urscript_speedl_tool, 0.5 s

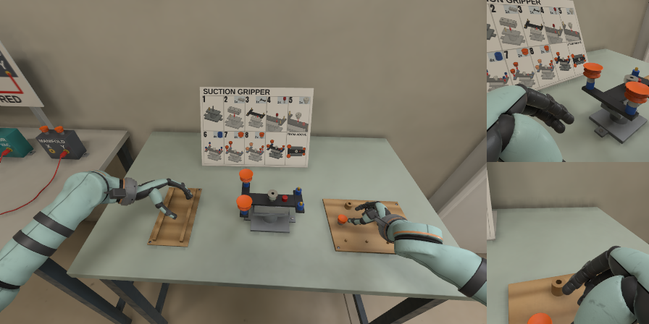R 318 547 369, -46 78 42, 67 0 74, 25, tips 12 14 104, 13 65 105, 5 37 62. L -163 475 351, 70 65 -30, -39 0 -92, 55, tips 12 -6 105, 18 -73 106, 3 -73 106. Base. Camera 627, 0 68 73, 100 0 0

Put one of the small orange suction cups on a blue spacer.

speedl(in_tool([-0.015, 0.003, 0.024, -0.01, 0.01, 0.01]), a=5) # right
rq_move(176) # right
set_thumb([0.000, 0.000, 0.000]) # right
set_index([0.000, 0.000, 0.000]) # right
set_middle([0.000, 0.000, 0.000]) # right
speedl(in_tool([0.000, 0.000, 0.000, 0.00, 0.00, 0.00]), a=5) # left
rq_move(81) # left
set_thumb([0.000, 0.000, 0.000]) # left
set_index([0.000, 0.000, 0.000]) # left
set_middle([0.000, 0.000, 0.000]) # left
set_base([0.000, 0.000, 0.000])
